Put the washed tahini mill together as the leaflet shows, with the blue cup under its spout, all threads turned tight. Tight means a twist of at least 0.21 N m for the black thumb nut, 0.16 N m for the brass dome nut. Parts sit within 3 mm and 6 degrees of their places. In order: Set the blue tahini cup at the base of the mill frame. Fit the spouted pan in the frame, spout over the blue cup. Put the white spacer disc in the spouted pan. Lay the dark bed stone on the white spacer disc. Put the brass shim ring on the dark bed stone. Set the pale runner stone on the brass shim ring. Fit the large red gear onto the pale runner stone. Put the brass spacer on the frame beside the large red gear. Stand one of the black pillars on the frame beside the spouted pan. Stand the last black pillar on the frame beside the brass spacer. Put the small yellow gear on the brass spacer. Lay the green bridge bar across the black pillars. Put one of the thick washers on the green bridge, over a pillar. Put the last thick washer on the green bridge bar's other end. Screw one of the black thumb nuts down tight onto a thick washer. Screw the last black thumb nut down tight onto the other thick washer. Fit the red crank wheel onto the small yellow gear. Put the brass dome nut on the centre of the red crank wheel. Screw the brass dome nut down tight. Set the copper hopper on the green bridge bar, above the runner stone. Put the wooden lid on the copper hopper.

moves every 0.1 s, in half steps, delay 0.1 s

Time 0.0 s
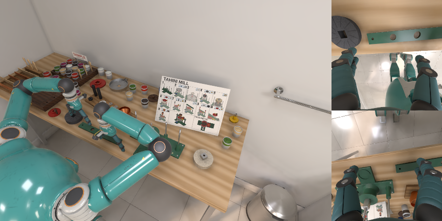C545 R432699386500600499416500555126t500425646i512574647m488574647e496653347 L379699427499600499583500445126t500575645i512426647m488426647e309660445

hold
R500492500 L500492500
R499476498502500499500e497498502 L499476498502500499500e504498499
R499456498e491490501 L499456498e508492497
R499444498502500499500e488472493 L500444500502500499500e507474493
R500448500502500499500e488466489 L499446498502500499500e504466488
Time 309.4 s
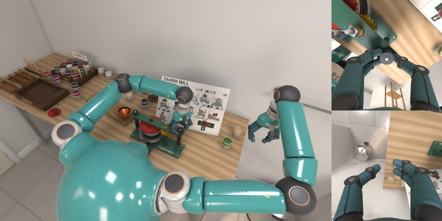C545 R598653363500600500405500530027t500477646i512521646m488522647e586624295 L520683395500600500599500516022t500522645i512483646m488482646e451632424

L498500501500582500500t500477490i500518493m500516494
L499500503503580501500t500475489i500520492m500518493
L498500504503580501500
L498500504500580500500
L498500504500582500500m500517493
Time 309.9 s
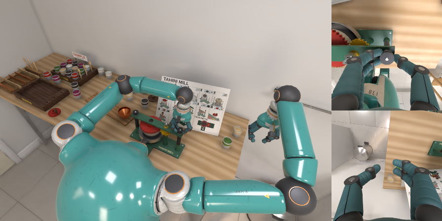C545 R598653363500600500405500530027t500477646i512521646m488522647e586624295 L520683395500600500583500445022t500522645i512483646m488483646e452634424

L498500504500582500500
L498500504501576502500
L498500504501548502500
hold
hold
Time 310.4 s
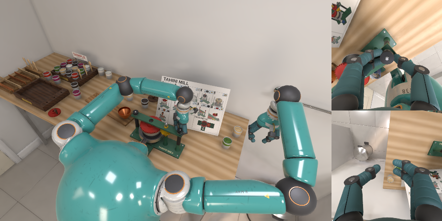C545 R598653363500600500405500530027t500477646i512521646m488522647e586624295 L520683395500600500532500405022t500522645i512483647m488484646e452636424

Lm500514494
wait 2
L502500506502514499500
L503500505502530499500
L503500505500534500500
L503500505500532500500
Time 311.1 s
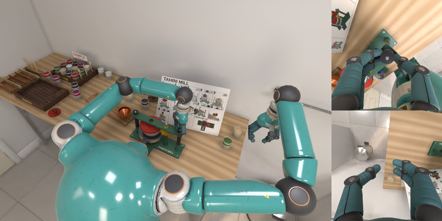C545 R598653363500600500405500530027t500477646i512521646m488522647e586624295 L520683395500600500521500402022t500522645i512483647m488484645e452636424

L503500505500522500500
hold
hold
hold
hold
L503500505502514499500
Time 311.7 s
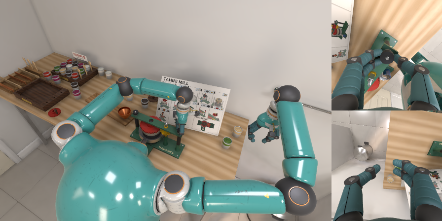C545 R598653363500600500405500530027t500477646i512521646m488522647e586624295 L520683395500600500505500400021t500522645i512483647m488485645e452637424

L503500505502530499500
L503500505500536500500
L505500507500534500500
L503500505500522500500
L503500505
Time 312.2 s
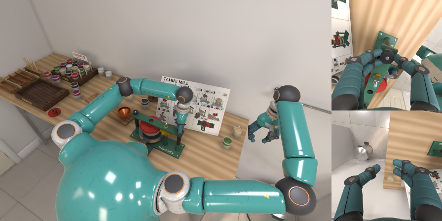C545 R598653363500600500405500530027t500477646i512521646m488522647e586624295 L520683396500600500483500401022t500522645i512483647m488485645e452637424

hold
hold
hold
L503500505502516499500
L505500504502530499500
L506500505500536500500
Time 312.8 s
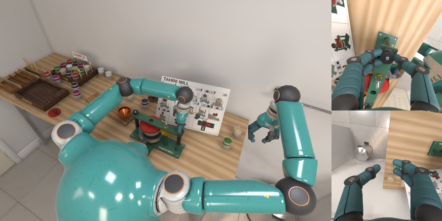C545 R598653363500600500405500530027t500477646i512521646m488522647e586624295 L520683396500600500476500403022t500522645i512483647m488485645e452637424

L506500505499536498500
L505500504499524498500
Lt500474488m500511496
L508498502
hold
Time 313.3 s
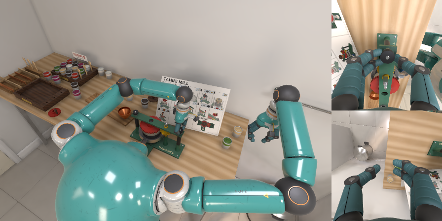C545 R598653363500600500405500530027t500477646i512521646m488522647e586624295 L520684396499600499455499411021t500523645i512482647m488487645e452638424

hold
Lt500480492i500516494m500507498
Lt500493498i500506498m500502499
Lt500501500i500499500m500499500
Lt500502500i500498500m500498500
Lt500502500i500496500m500496500
Lt500502500i500495500m500496500
Lt500506500i500491500m500488501
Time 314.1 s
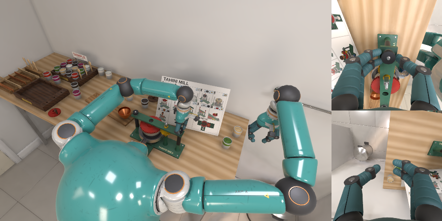C545 R598653363500600500405500530027t500477646i512521646m488522647e586624295 L521683396500600499454499411029t500527646i512480647m488483645e452638424

Lt500506499
hold
Lt500499500
Lt500497500
Lm500499500
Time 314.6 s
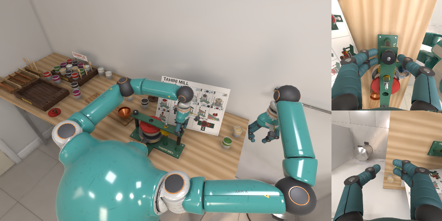C545 R598653363500600500405500530027t500477646i512521646m488522647e586624295 L521683396500600500455500411043t500532645i512472647m488473646e453638424

hold
hold
L498494501t500501500i500499500m500498500
L492484503500496500500
L476472507502490499500e475466510
L454464514500482500500e456456520
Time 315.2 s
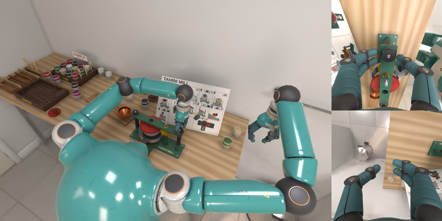C545 R598653363500600500405500530027t500477646i512521646m488522647e586624295 L520681396500600500456500410043t500531645i512471647m488471646e452637424

L428460525500472500500e432466532
L406468533498462501500e413480540
L392478537500458500500
L386494539498456501500
L383500538498454501500
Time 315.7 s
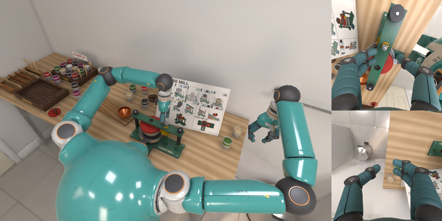C545 R598653363500600500405500530027t500477646i512521646m488522647e586624295 L496673404501600500487500401043t500531645i512471647m488470646e432629433

L383504538498454501500
L383508538501454502500
L382508540499454503500e370498497
L383510541498454501500e365496483
L384514540498454501500
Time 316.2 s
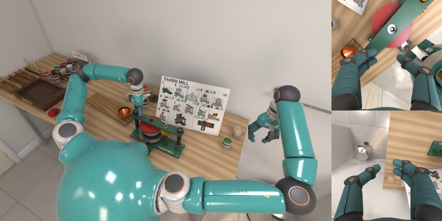C545 R598653363500600500405500530027t500477646i512521646m488522647e586624295 L464674415501600500530500405043t500531645i512471647m488470646e397629437

L384518540501454502500
L383520538501454502500
L386522539500454500500
L386526539500454500500
L386526539499456503500
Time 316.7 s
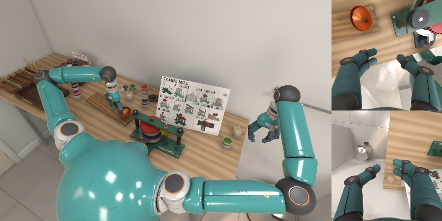C545 R598653363500600500405500530027t500477646i512521646m488522647e587624295 L433680425501600500568499427043t500531645i512471647m488470646e361630424

L383526538499456503500
L386526539500454500500
L386524539500454500500
L384524540501456502500
L384526540501456502500
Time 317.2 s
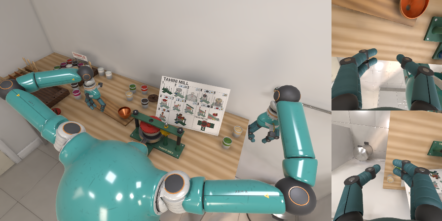C545 R598653363500600500405500530027t500477646i512521646m488522647e587624295 L401687436501600499592499462043t500531645i512471647m488470646e339625398

L386526539500454500500
L385526537500454500500e487488453
L385526537501456502500e489494466
L386524539501456502500
L386524539501456502500
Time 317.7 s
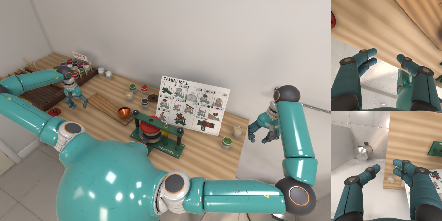C545 R598653363500600500405500530027t500477646i512521646m488522647e587624295 L370694446501600500600499504043t500531645i512471647m488470646e334620383

L388528538501454502500
L388526538500454500500
L385526537500454500500
L385526537501456502500
L389526537501456502500
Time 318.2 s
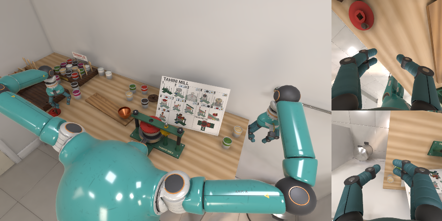C545 R598653363500600500405500530027t500477646i512521646m488522647e586624295 L338701457501600499589500546043t500531645i512471647m488470646e335621385

L398524535501460502500
L410522532501464502500
L435516522503474501500
L459508514501484502500
L480502506500492500500
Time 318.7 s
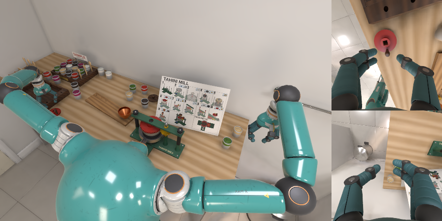C545 R598653363500600500405500530027t500477646i512521646m488522647e586624295 L315707465500600500570500571043t500531645i512471647m488470646e337628395

hold
hold
L500500500501500502500
hold
hold
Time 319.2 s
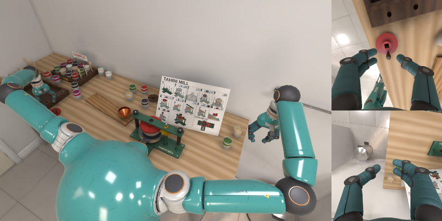C545 R598653363500600500405500530027t500477646i512521646m488522647e586624295 L313707465500600500568500573043t500531645i512471647m488470646e337629397

L499510503
L499522503500502500500
L499536506
L497546507500504500500
L498552504
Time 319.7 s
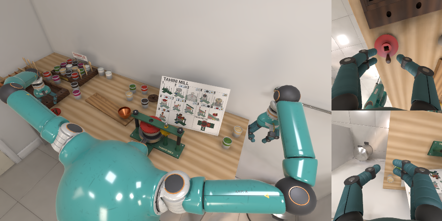C545 R598653363500600500405500530027t500477646i512521646m488522647e586624295 L313713466500600500569500572043t500531645i512471647m488470646e337630399

L498550501
L500544500
L500536500
L501524502
L500514500
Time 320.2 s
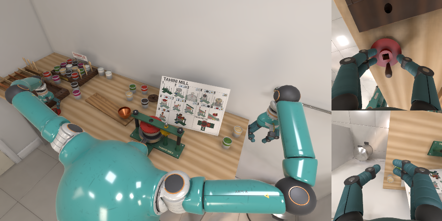C545 R598653363500600500405500530027t500477646i512521646m488522647e586624295 L313725466500600500570500571043t500531645i512471647m488470646e338635403

hold
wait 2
Lt500496500i500504500m500503500
Li500505500m500504500
Lt500496500
Lt500496500i500505500m500504500
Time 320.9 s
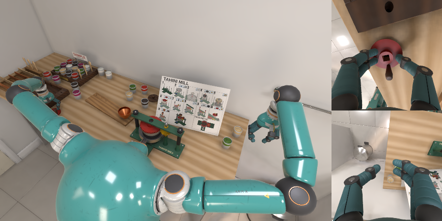C545 R598653363500600500405500530027t500477646i512521646m488522647e586624295 L313726466500600500570500571038t500528645i512474646m488473646e338636403

Lt500496500i500504500m500504500
Lt500496500i500504500
Lt500496500i500504500m500504500
Lt500496500i500504500m500504500
Lt500496500i500504500
Lt500499500i500500501m500499500
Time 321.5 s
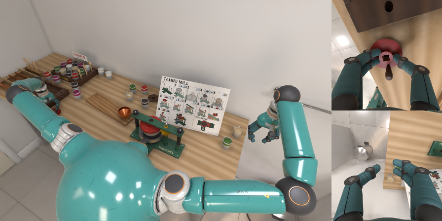C545 R598653363500600500405500530027t500477646i512521646m488522647e586624295 L313726466500600500570500571026t500522646i512479647m488478646e338636403

Lt500495498i500503499m500503499
Lt500490496i500507497m500507498
Lt500488495i500510496m500510497
Lt500491497i500508498m500508498
Lt500492498i500506499m500506499
hold
L500502500
L500502500
L500498500m500507498
L500494500t500490497i500507498m500508498
L502484499t500491497m500507498
L508476497t500492497i500506498m500506498
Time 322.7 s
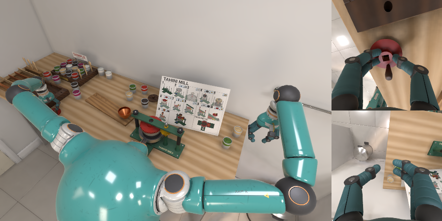C545 R598653363500600500405500530027t500477646i512521646m488522647e586624295 L313725466500600500570500571024t500520645i512480646m488478646e338636403

L524470493
L541464486i500507498m500507498
L567462478500498500500t500490497i500508498m500508498
L587462472t500489496i500509497m500509497
L597462468e490470456
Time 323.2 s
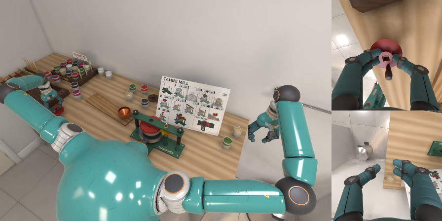C545 R598653363500600500405500530027t500477646i512521646m488522647e586624295 L325716463500600501569500572024t500520645i512480646m488478646e337628396

L601462467499498498500t500488496i500510497m500510497e490478461
L603462466e493482468
L603462466
L604464465
L604462465499498498500
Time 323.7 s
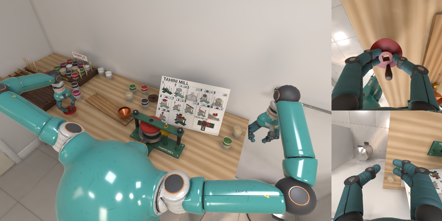C545 R598653363500600500405500530027t500477646i512521646m488522647e586624295 L353706454500600501569500573024t500520645i512481646m488479646e335621386

L604462468
L602464469500498500500
L603464466
L603462466499498498500
L603462466
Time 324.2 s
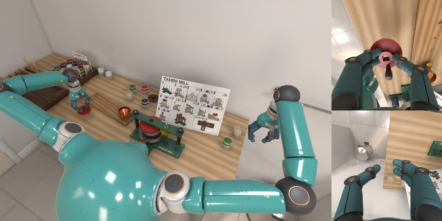C545 R598653363500600500405500530027t500477646i512521646m488522647e586624295 L381696444499600501568500573024t500520645i512481646m488479646e335620386

L603464466499498498500
L604464468499498498500
L604462468499498498500
L606462467
L604464465499498498500e555524584
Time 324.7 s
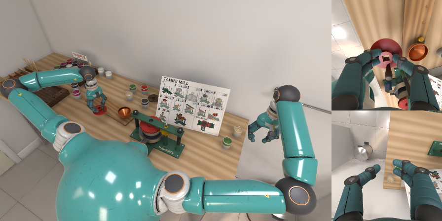C545 R598653363500600500405500530027t500477646i512521646m488522647e586624295 L409685435500600501567500574024t500520645i512481646m488479646e340626401

L603464466e570516585
L603462466e584510583
L604464468499498498500e597506579
L606466467e606500570
L606472464500498500500e614494560
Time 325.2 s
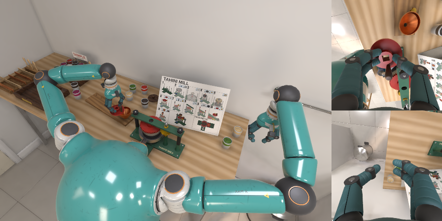C545 R598653363500600500405500530027t500477646i512521646m488522647e587624295 L437675426500600501566499575024t500520645i512481646m488479646e361630424

L606478464500498500500
L607484466499498498500
L609490464
L609492464
L609490464500498500500
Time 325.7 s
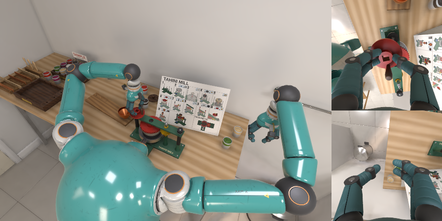C545 R598653363500600500405500530027t500477646i512521646m488522647e586624295 L467671417500600501565500576024t500520645i512481646m488479646e393628436

L609492464
L606494464501498497500
L597498468
L583502472
L561504480
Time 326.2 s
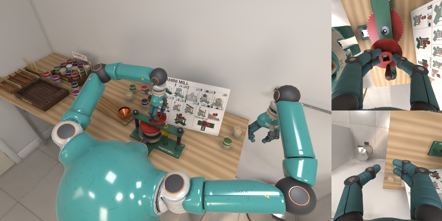C545 R598653363500600500405500530027t500477646i512521646m488522647e586624295 L495669408500600501564500577024t500520645i512481646m488479646e424626434

L538504488
L517502496
hold
hold
L499500498
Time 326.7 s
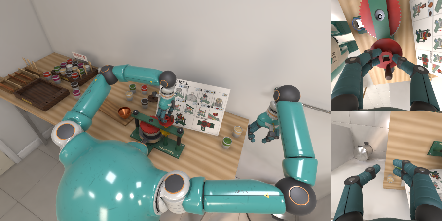C545 R598653363500600500405500530027t500477646i512521646m488522647e586624295 L502670405500600501564499577024t500520645i512481646m488479646e434626431

hold
hold
hold
L501502502498498501500
L501506502
L502512499498500501500
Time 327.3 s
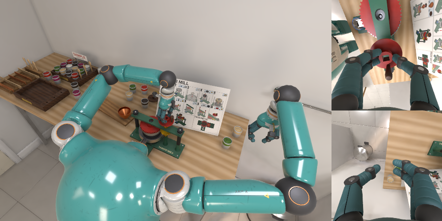C545 R598653363500600500405500530027t500477646i512521646m488522647e586624295 L502671405500600500563500578024t500520645i512481646m488479646e434626431

L502516499498500501500
L500518500
L500518500
L500514500
L500510500
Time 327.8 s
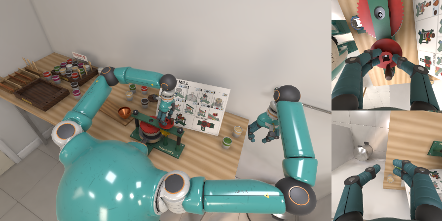C545 R598653363500600500405500530027t500477646i512521646m488522647e586624295 L502676405499600500563501578024t500520645i512481646m488479646e434628432

L500506500
L500506500
L500508500
L500510500
L500512500500502500500
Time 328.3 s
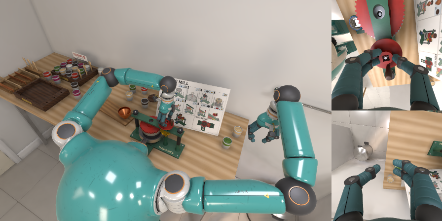C545 R598653363500600500405500530027t500477646i512521646m488522647e586624295 L502678405499600500563501578024t500520645i512481646m488479646e434630432

L500512500500506500500
L500510500500506500500
L500508500500506500500
L500506500
L500504500
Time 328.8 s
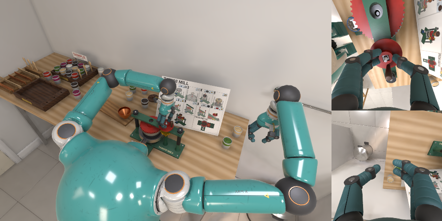C545 R598653363500600500405500530027t500477646i512521646m488522647e586624295 L502681405499600499566501575024t500520645i512481646m488479646e434632433

hold
hold
hold
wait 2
L500500500t500494498i500505499m500505499
Lt500499500i500501500m500501500
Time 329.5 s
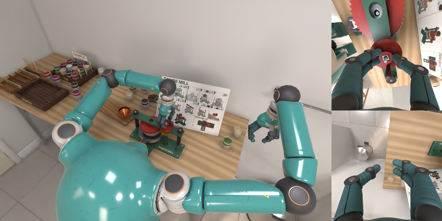C545 R598653363500600500405500530027t500477646i512521646m488522647e586624295 L502681405499600499566501575024t500520645i512481646m488479646e434632433

Lt500502500i500499500m500499500
Lt500503500i500497500m500497500
Lt500504500i500496500m500496500
Lt500505500i500494500m500495500
Li500494500m500497500
Li500494500m500499500
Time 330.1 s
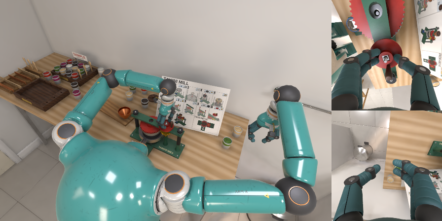C545 R598653363500600500405500530027t500477646i512521646m488522647e586624295 L502681405499600499566501575032t500525645i512477646m488475646e434632433

Li500497500
Li500499500
Li500501500
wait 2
L498494501t500502500i500499500m500498500
L492486506
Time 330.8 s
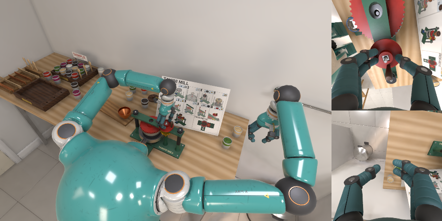C545 R598653363500600500405500530027t500477646i512521646m488522647e586624295 L502681405499600499566501575038t500528645i512473646m488473646e434632433

L477478520500502500500
L462474536
L441478555500504500500
L424484569500506500500
L413494579500508500500
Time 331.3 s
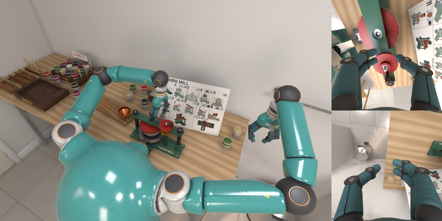C545 R598653363500600500405500530027t500477646i512521646m488522647e586624295 L492676415499600500568501573041t500529645i512472646m488471646e424630435

L411500583501508502500e399504511
L411504583501508502500
L411508583500508500500
L413520579500506500500
L417534576501506502500
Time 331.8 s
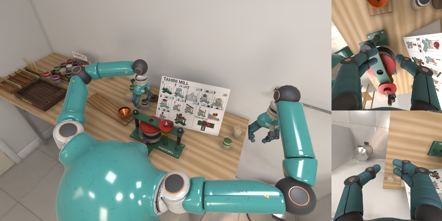C545 R598653363500600500405500530027t500477646i512521646m488522647e587624295 L468676437500600499574501568041t500529645i512472646m488471646e397632438

L421548573501506502500
L423560572503506501500
L424566569502506499500
L425568568500506500500
L428568568500506500500
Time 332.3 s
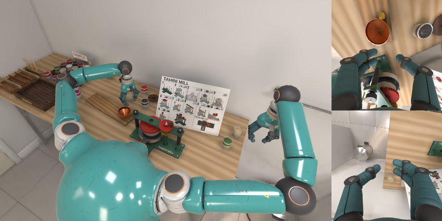C545 R598653363500600500405500530027t500477646i512521646m488522647e587624295 L446691456500600500577500563041t500529645i512472646m488471646e377640434

L428568568501506502500e463516484
L432564561501506502500
L445556550
L460546534502502499500
L477528523502502499500
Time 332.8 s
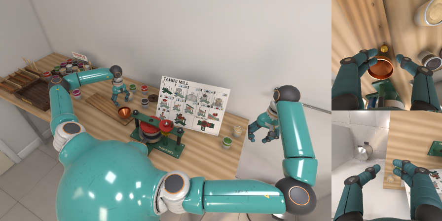C545 R598653363500600500405500530027t500477646i512521646m488522647e586624295 L429709472500600499580501560041t500530645i512472646m488471646e368645431

L488512511
hold
hold
hold
hold
L503506498
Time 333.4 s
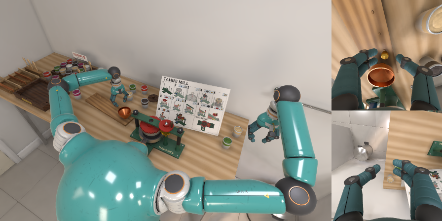C545 R598653363500600500405500530027t500477646i512521646m488522647e586624295 L426711474500600500581500559041t500530645i512472646m488471646e366647430

L505514494
L508526490
L508534487
L507540486
L507538486
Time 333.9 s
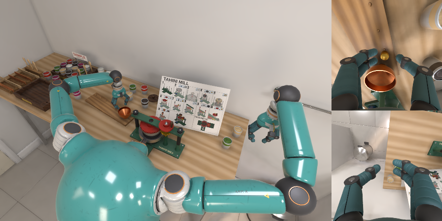C545 R598653363500600500405500530027t500477646i512521646m488522647e586624295 L428717472500600500581500559041t500530645i512472646m488471646e367649430

L507530488
L504524492
L503514493
L502508496
hold
